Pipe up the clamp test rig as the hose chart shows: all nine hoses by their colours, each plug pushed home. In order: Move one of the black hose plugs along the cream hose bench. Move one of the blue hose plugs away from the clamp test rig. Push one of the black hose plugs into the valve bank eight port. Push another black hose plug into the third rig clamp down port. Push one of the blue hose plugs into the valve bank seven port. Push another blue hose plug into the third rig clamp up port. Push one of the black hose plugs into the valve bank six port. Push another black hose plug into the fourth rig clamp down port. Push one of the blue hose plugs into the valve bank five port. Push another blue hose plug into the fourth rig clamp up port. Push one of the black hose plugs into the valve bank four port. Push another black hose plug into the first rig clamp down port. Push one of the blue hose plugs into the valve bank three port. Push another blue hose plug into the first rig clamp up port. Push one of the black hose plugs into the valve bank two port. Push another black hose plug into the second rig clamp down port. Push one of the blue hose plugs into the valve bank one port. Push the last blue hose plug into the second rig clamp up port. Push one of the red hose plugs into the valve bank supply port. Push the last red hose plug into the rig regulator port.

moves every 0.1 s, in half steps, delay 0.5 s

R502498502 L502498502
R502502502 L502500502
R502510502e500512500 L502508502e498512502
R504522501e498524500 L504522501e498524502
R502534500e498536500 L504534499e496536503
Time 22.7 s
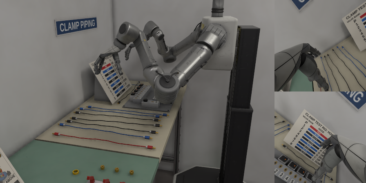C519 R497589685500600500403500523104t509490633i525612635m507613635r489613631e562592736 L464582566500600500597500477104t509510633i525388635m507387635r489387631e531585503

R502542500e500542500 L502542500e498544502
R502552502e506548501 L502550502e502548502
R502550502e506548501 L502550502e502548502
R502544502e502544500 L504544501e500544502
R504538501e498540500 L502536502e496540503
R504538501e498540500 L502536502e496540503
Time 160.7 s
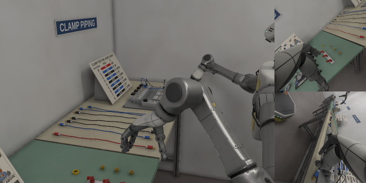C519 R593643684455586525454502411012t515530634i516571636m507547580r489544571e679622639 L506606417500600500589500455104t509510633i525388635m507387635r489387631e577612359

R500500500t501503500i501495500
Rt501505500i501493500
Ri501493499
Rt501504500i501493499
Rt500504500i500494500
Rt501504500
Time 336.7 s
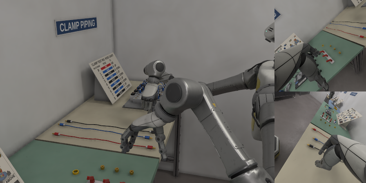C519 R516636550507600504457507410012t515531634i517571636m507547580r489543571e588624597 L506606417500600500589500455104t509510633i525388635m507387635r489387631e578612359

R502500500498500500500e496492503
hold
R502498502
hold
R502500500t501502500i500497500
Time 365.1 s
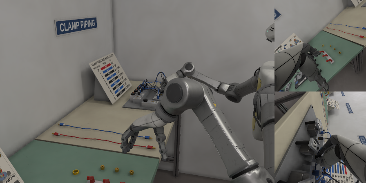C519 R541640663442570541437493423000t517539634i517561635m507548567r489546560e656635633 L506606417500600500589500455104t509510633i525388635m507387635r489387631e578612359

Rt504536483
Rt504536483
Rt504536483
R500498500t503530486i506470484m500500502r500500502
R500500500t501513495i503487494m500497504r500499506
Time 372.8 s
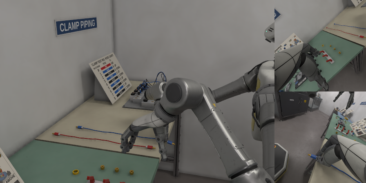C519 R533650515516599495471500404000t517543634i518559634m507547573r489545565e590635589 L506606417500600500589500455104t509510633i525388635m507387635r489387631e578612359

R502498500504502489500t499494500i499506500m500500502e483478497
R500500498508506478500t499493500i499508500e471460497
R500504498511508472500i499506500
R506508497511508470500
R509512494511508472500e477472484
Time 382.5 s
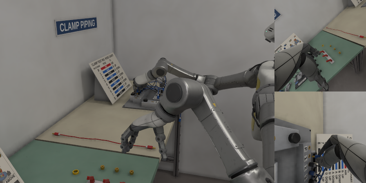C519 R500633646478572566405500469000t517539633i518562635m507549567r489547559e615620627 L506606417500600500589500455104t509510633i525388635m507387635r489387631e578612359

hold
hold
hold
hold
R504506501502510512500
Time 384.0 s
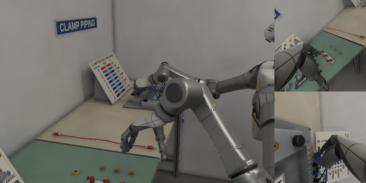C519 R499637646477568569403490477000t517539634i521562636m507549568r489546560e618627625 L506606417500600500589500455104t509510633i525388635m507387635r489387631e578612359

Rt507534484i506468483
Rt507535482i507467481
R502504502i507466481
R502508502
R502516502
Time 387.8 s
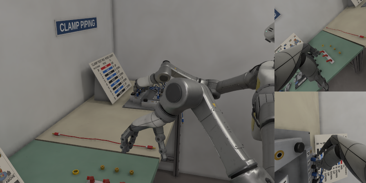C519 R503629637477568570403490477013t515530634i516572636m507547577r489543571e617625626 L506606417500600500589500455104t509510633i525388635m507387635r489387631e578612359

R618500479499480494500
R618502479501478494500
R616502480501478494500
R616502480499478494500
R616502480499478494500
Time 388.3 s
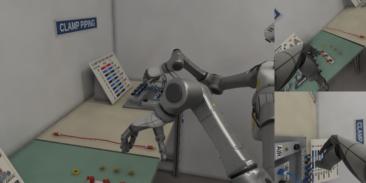C519 R522615629469568566407492465012t515530634i516571636m507547580r489543571e633622635 L506606417500600500589500455104t509510633i525388635m507387635r489387631e578612359

R617502482499478494500e621484507
R617508482499478494500
R611524485501478494500
R598548489501480494500
R569578500499482496500
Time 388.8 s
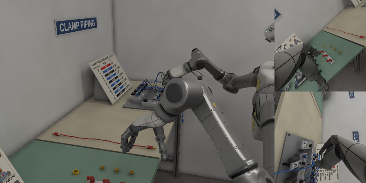C519 R549616624460569561414496449012t515530634i516571636m507547580r489543571e656622640 L506606417500600500589500455104t509510633i525388635m507387635r489387631e578612359

R540600509500486498500
R519610515500488498500
R509610517500490498500
R507602515500492500500e531540458
R506590511500494500500
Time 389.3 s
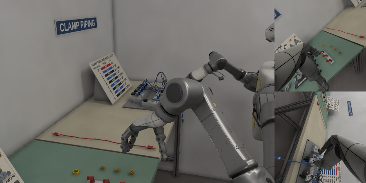C519 R579623619451570552427500431012t515530634i516571636m507547580r489543571e694625634 L506606417500600500589500455104t509510633i525388635m507387635r489387631e578612359

R506570509500496500500
R503548508500496500500
R503526504
R502510502
hold
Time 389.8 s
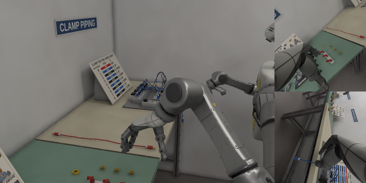C519 R583651622447571546434500424012t515530634i516571636m507547580r489543571e706638621 L506606417500600500589500455104t509510633i525388635m507387635r489387631e578612359

hold
hold
hold
R498514500500502498500
R494530499497504496500
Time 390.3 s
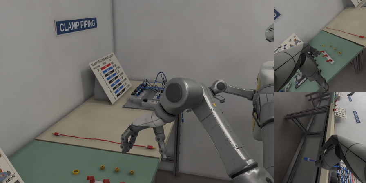C519 R583660623446571545436500423012t515530634i516571636m507547580r489543571e707640618 L506606417500600500589500455104t509510633i525388635m507387635r489387631e578612359

R490542500497506494500
R488548502497508492500
R484554503497508492500
R483554505497508492500
R480542512497506494500
R477528518497504496500
R477514522
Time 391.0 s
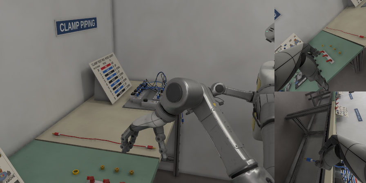C519 R581668623449573546434501425012t515530634i516571636m507547580r489543571e704644617 L506606417500600500589500455104t509510633i525388635m507387635r489387631e578612359

R483504517
R492500512
R497498505
hold
hold
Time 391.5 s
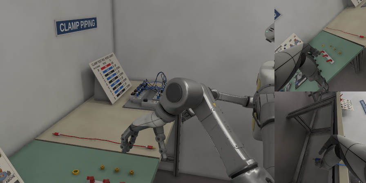C519 R576679627456577546430502429012t515530634i516571636m507547580r489543571e696649616 L506606417500600500589500455104t509510633i525388635m507387635r489387631e578612359

hold
R500498502t501504500i501495500
Rt501506500i501494500
R500500502i501494500
Rt501505500i500494500
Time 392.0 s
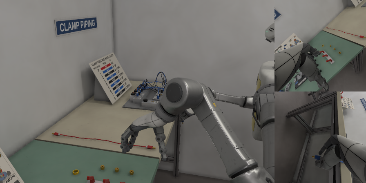C519 R573679629456577546430502429012t515530634i516571636m507547580r489543571e695649617 L506606417500600500589500455104t509510633i525388635m507387635r489387631e578612359

Rt501505500i500494500
Rt501505500i501494500
Rt501513496i502486495m500500499r500500499
Rt503527489i505473487m500500496r500500497
Rt505537481i508464479
Rt504537481m500500497r500500497
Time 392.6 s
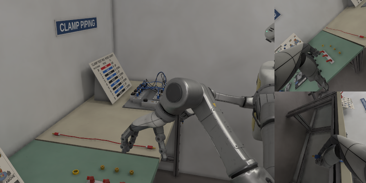C519 R573679629456577546430502429002t516537635i517563636m507547580r489543571e694649617 L506606417500600500589500455104t509510633i525388635m507387635r489387631e578612359

Rt505538481i508464480m500500497r500500497
Rt505537482i508464480m500500497r500500497
R502494500t505537482m500500497r500500497
R508470499502498502500t505538481m500500497r500501497
R514440498503496504500t505538481m500500497r500501497
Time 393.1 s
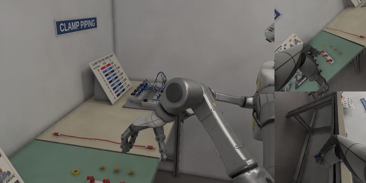C519 R573679629456577546430502429000t517539634i517561636m507547576r489543568e694649617 L506606417500600500589500455104t509510633i525388635m507387635r489387631e578612359

R519416495503494506500t505538481m500500497r500501497
R524400496503492508500t505538481m500500497r500501498e521454529
R523392502503490508500t505537481m500501497e520446533
R520390511503488508500t505537481r500502499
R517392526503486506500t505537482
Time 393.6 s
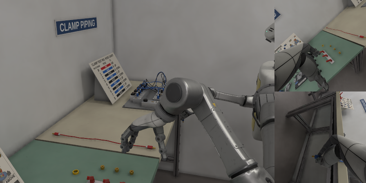C519 R574673629454576546431502428000t517539634i517561636m507548572r489544563e696646619 L506606417500600500589500455104t509510633i525388635m507387635r489387631e578612359

R513394542501484504500t504537482
R508398557500482502500t504537482
R497404565500482502500t504537482
R471416566500484502500t504537482
R441432559498488502500t504537482
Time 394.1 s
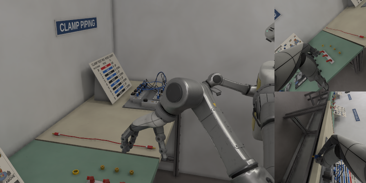C519 R579646631446571544438501422000t517539634i517561636m507549568r489547560e700633627 L506606417500600500589500455104t509510633i525388635m507387635r489387631e578612359

R413456539t504537482e396482534
R397476524500500502500t504537482
R389490513499502504500t504537482
R392502509499504504500t504537482
R410524506t504537482
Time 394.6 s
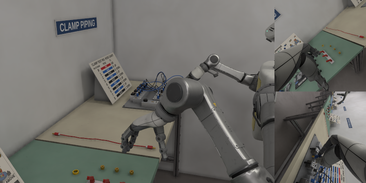C519 R574623646438571534450499413000t517539634i517561636m507549568r489547560e689621637 L506606417500600500589500455104t509510633i525388635m507387635r489387631e578612359

R432542504t504537482
R464552502500502502500t504537482
R488548500t504537482
R502534500500502502500t504537482
R504514499t505538481i508463479
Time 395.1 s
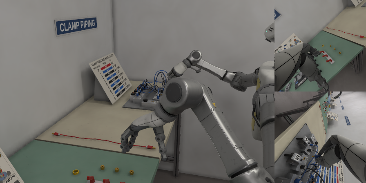C519 R546622651438571534450497413000t517539634i517561636m507549568r489547560e662621641 L506606417500600500589500455104t509510633i525388635m507387635r489387631e578612359

Rt505538481
Rt505538481
Rt505538481
Rt505538481
R502502500t505538481
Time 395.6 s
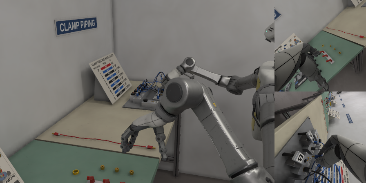C519 R541632651437570534449497414000t517539634i517561636m507549568r489547560e659626638 L506606417500600500589500455104t509510633i525388635m507387635r489387631e578612359

R502512500t505538481
R500522500t505538481
R498518500t505538481
R498508502t505538481
R495500509t505538481
R495500515t505538481
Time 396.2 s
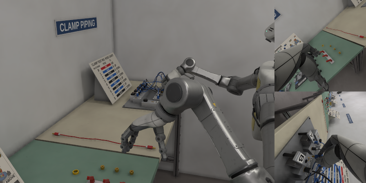C519 R541633651437570534449497414000t517539634i517561636m507549568r489547560e659626638 L506606417500600500589500455104t509510633i525388635m507387635r489387631e578612359

R494500513t505538481
R497498509t505538481
R501500504t505538481
R502504502500502502500t505538481
R502508500t505538481
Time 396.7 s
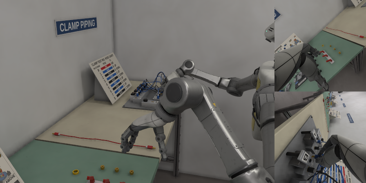C519 R540636653437570534449496414000t517539634i517561636m507549568r489547560e658627637 L506606417500600500589500455104t509510633i525388635m507387635r489387631e578612359

R502508500t505538481
R502506500t505538481
Rt505538481
R502504500t505538481
Rt505538481
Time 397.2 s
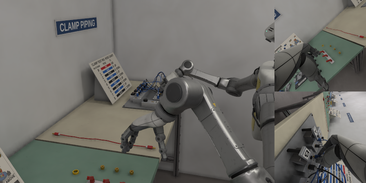C519 R539637654437570535448496414000t517539634i517561636m507549568r489547560e658628637 L506606417500600500589500455104t509510633i525388635m507387635r489387631e578612359

Rt505538481
Rt505538481
Rt505538481
R502508500t505538481
R500512500t505538481
R500518500t505538481e492516491
R500522500t505538481
R500524500t505538481
R498526500t505538481
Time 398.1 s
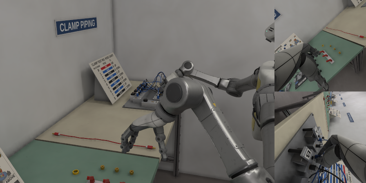C519 R539638654437569535448496414000t517539634i517561636m507549568r489547560e658628637 L506606417500600500589500455104t509510633i525388635m507387635r489387631e578612359

Rt505538481
Rt505538481
Rt505538481
Rt505538481
R500510500t505538481
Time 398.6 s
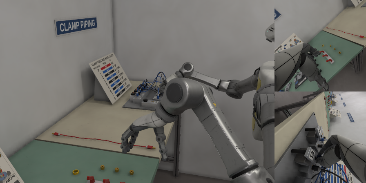C519 R539640654437569535448496414000t517539634i517561636m507549568r489547560e657631636 L506606417500600500589500455104t509510633i525388635m507387635r489387631e578612359

R502502500t505538481
R502498500t505538481
R502494500t505538481
Rt505538481
Rt505538481
Rt505538481
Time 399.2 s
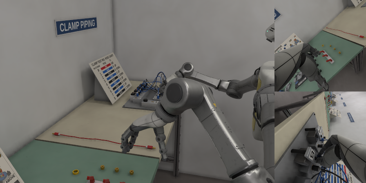C519 R539640654437569535448496415000t517539634i517561636m507549568r489547560e657630636 L506606417500600500589500455104t509510633i525388635m507387635r489387631e578612359

Rt505538481
Rt504529487i506471486
R502498498t501510497i502490497
R502502498t500499500i500501500
hold
Ri500501500
Rt500500499
Rt500498499i500503499
Rt499495499i499507499m500499503r500499503
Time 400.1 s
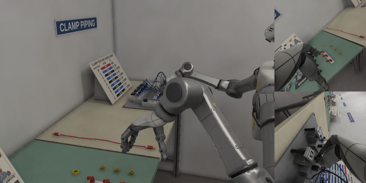C519 R539640654437570535448496414002t516537635i517562636m507549568r489547560e658630636 L506606417500600500589500455104t509510633i525388635m507387635r489387631e578612359

Rt499493500i499508499m500498505r500499506
Rt499496500i499505500m500499508r500499506
Rm499500505r500499506
R510490496m499500503r500498505
R526472487m500500502
R541448479m500500502r500499502
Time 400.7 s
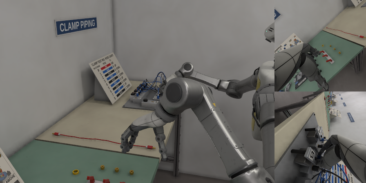C519 R539640654437570535448496414010t515532634i517569635m507548571r489546563e657630636 L506606417500600500589500455104t509510633i525388635m507387635r489387631e578612359

R548424475m500500502
R542410470498498498500m500500502
R523408455497498494500m500500502
R501418437496498490500m500500502
R483446414495496485500e450458515
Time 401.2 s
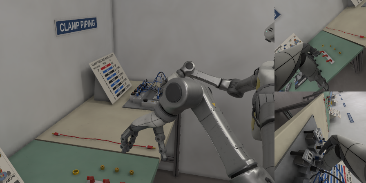C519 R544635651437570535448496414013t515530634i516571635m507547577r489544571e662628637 L506606417500600500589500455104t509510633i525388635m507387635r489387631e578612359

R472472397493496481500e432470508
R467486390492496479500e421476502
R467492390492494479500e416480496
R467496390493494481500e411484489
R467502390493494481500e410490483
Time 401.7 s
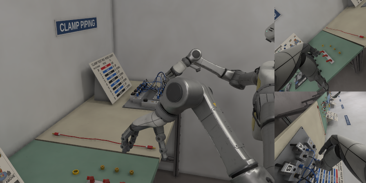C519 R547615637442574533449498414013t515530634i516571635m507547579r489543571e661615643 L506606417500600500589500455104t509510633i525388635m507387635r489387631e578612359

R467510390493494481500
R467516392490494479500
R467518392490494479500
R467518392491496481500
R467520394493496483500
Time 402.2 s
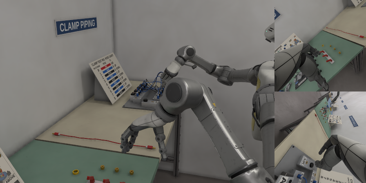C519 R538614608456586526453502412013t515530634i516571635m507547579r489543571e639610641 L506606417500600500589500455104t509510633i525388635m507387635r489387631e578612359

R469522394491494483500
R469526394491494481500
R468526396491494481500
R468526396491494483500e427516430
R468528396491494483500
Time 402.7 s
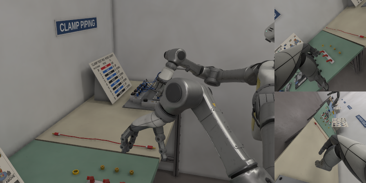C519 R529620579472594518457505410013t515530634i516571635m507547579r489543571e615609632 L506606417500600500589500455104t509510633i525388635m507387635r489387631e578612359

R468530396491496483500
R468528396489496484500
R470528396489494486500
R468528396489494486500
R468530396491496483500
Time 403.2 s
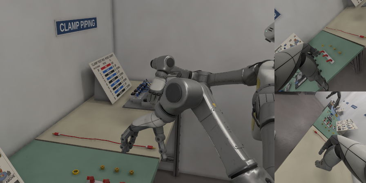C519 R522627553486599510462505408013t515530634i516571635m507547579r489543571e599611619 L506606417500600500589500455104t509510633i525388635m507387635r489387631e578612359

R468528400491496483500
R471526406491496485500
R474522419492496489500
R481518438493498493500
R489510459495498495500
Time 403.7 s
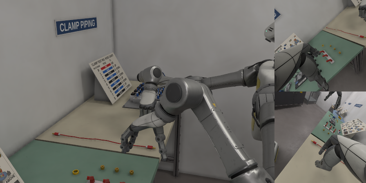C519 R512636522505600501468503405013t515530634i516571635m507547579r489543571e580612592 L506606417500600500589500455104t509510633i525388635m507387635r489387631e578612359

R495504481
R499500492
hold
hold
hold
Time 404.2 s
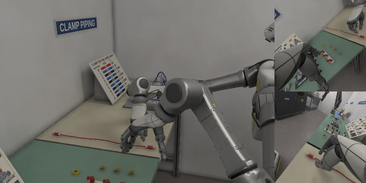C519 R506642502517598496471501404013t515530634i516571635m507547579r489543571e572610572 L506606417500600500589500455104t509510633i525388635m507387635r489387631e578611359

R500512502t500501500i500498500
R498526502t501505500i500496500
R500530502t501508500
R501528504t500503500i500496500
R503522504t500502500i500496500
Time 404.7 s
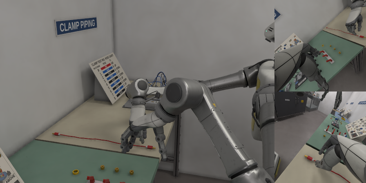C519 R506642501517598495471500404013t515530634i516571635m507547579r489543571e572610571 L506606417500600500589500455104t509510633i525388635m507387635r489387631e578611359

R504516501t500502500i500496500
R516508497i500497500e506518499
R529502493t500499500i500499500
R541498489498500500500t500505499i501493498m500500499r500500499
R551496487t501513496i502486495m500500497r500500497
